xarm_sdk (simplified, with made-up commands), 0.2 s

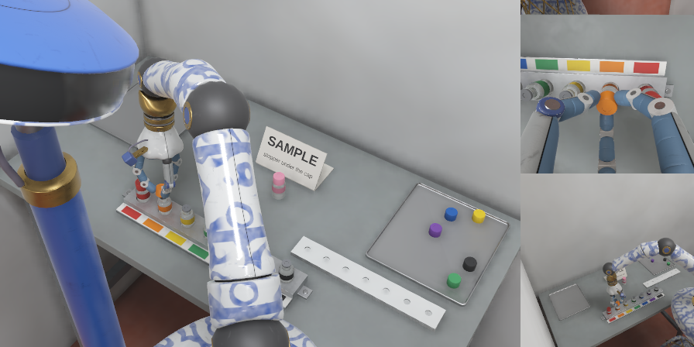R 357 429 92, -21 -7 -98, 48 86 -17, 20, tips 0 -18 146, 15 9 146, -16 9 147. Base. Camera -327 -278 1134, 57 39 -72, 55 -83 0
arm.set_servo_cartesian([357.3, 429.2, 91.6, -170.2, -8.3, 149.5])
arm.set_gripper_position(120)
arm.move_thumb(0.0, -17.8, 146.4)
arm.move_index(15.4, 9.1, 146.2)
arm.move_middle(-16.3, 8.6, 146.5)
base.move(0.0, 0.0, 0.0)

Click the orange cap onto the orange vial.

arm.set_servo_cartesian([364.5, 429.2, 87.7, -166.9, -14.3, 148.9])
arm.set_gripper_position(28)
arm.move_thumb(0.0, -9.2, 143.0)
arm.move_index(4.3, 3.3, 140.3)
arm.move_middle(-5.7, 1.9, 141.3)
base.move(0.0, -0.1, 0.0)
